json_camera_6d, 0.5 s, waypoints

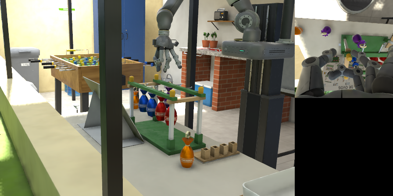R 80 -166 1757, -5 99 12, 50 13 -86, 44, tips 0 -35 176, 30 126 155, 0 32 178, -30 -25 119. Base. Camera 551, 1 -97 -23
{"arm": {"position": [0.080, -0.166, 1.757], "rotation": [0.867, -0.016, 0.498, 0.496, 0.127, -0.859], "gripper": 0.044, "thumb": [0.000, -0.035, 0.176], "index": [0.030, 0.126, 0.155], "middle": [0.000, 0.032, 0.178], "ring": [-0.030, -0.025, 0.119]}, "base": [0.000, 0.000, 0.000]}

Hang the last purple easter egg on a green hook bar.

{"arm": {"position": [0.039, -0.071, 1.874], "rotation": [0.870, -0.102, 0.483, 0.493, 0.127, -0.861], "gripper": 0.044, "thumb": [0.000, -0.035, 0.176], "index": [0.030, 0.126, 0.155], "middle": [0.000, 0.032, 0.178], "ring": [-0.030, -0.025, 0.120]}, "base": [0.000, 0.000, 0.000]}
